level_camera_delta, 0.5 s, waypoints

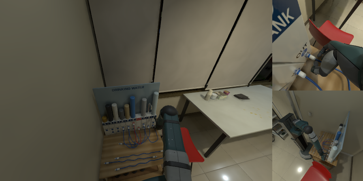R 206 945 651, -55 78 29, 83 50 23, 10, tips 18 29 106, 18 65 108, 7 43 74. Camera 1775, 0 54 84, 100 0 0

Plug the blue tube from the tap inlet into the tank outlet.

R498391434500501500499t500500500i500500500m500500500
